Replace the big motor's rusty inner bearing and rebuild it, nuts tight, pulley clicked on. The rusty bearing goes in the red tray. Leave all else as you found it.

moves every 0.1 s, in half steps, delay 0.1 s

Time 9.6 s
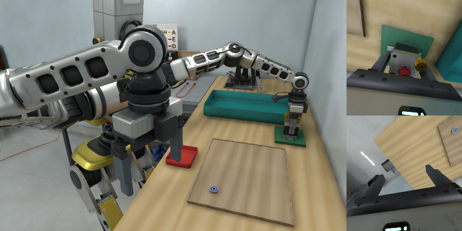C525 R488571340500600500566500575110e420538347 L624632493500600500533500594072e560554517

L500500500500500500460
L500500500500500500490
L497500501500500500490
L495500502500500500490
L488500504
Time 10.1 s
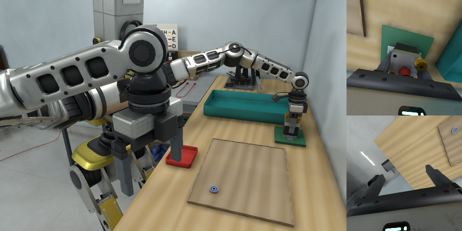C525 R488571340500600500566500575110e420539347 L624632493500600500533500594057e560554517

L479500509
L468500511500500500500
L460502514
L460500514
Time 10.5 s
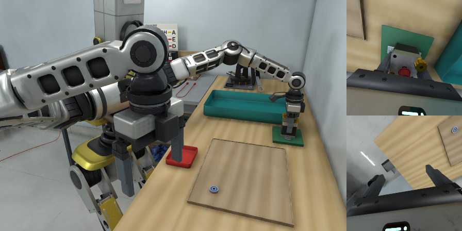C525 R489571340500600500566500575110e420538347 L619632494501600500533500594057e557552523

L464500516
L469500513
L474500511
hold
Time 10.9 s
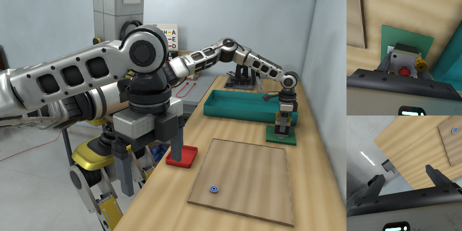C525 R489571340500600500566500575110e420538347 L614632496501600500533500594057e555552529

L494500504
L497500503
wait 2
L500500500500500500500
hold
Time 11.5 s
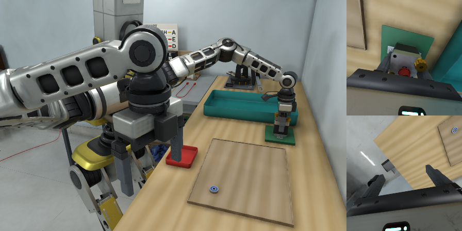C525 R488571340500600500566500575110e420538347 L614632496501600500533500594057e554552529

hold
hold
L499500502500500500515
L500500500500500500509
L500500500
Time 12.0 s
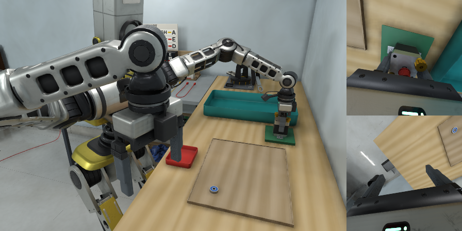C525 R488571340500600500566500575110e420538347 L614632496501600500533500594069e555552529

hold
L500494500
L500478500
L500462500
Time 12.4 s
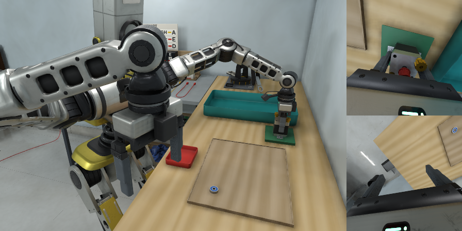C525 R488571340500600500566500575110e420539347 L614632496501600500533500594066e555551529

L500446500
L500442500502502501500
L500448500502506501500
L500460500500518500500
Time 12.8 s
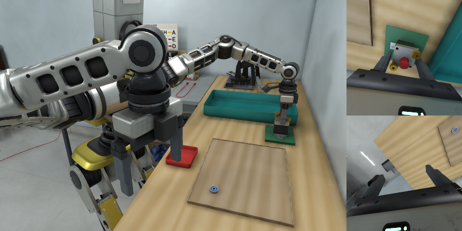C525 R488571340500600500566500575110e420538347 L614620496501600500534500594066e552547530

L500476500499544502500
L500490500499566502500
L500498500500578500500
L500502500500576500500
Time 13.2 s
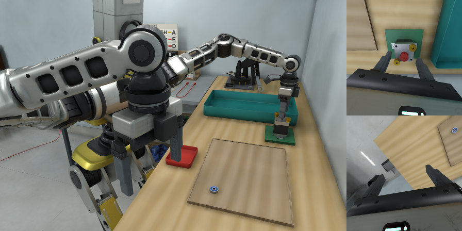C525 R488571340500600500566500575110e420538347 L614615496500600500560500580066e552547531

L500502500502558501500
L500504500502538501500
L500502500500520500500
L500502500500508500500
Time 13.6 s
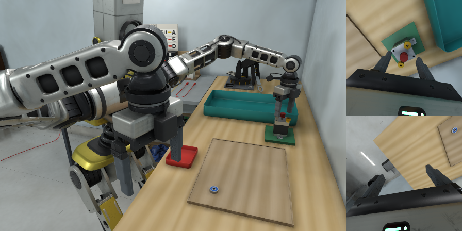C525 R488571340500600500566500575110e420538347 L614616496500600501589500546066e552548531

hold
hold
hold
L500500500500500500460
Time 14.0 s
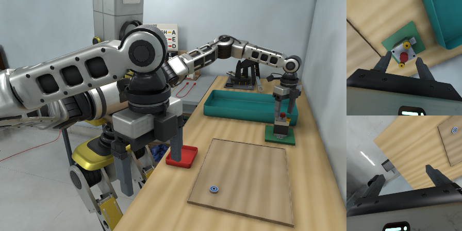C525 R488571340500600500566500575110e420538347 L614616496500600501590500543066e553549531

L500500500500500500460
L500500500500500500460
L500500500500500500474
hold
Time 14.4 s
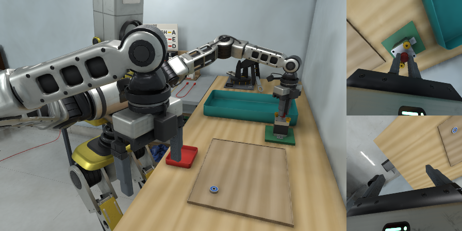C525 R488571340500600500566500575110e420538347 L614616496500600501590500543020e553549531

hold
L500496500498502499500
L500488500498510499500
L500476500500518500500
L498458499500526500500
L490456503500530500500
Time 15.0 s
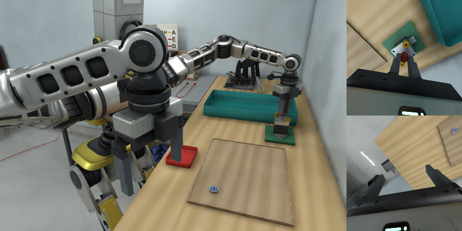C525 R488571340500600500566500575110e420538347 L614614496500600500593500536020e552548532

L473470509500532500500
L451492515500532500500
L429516521500530500500
L418534523500530500500
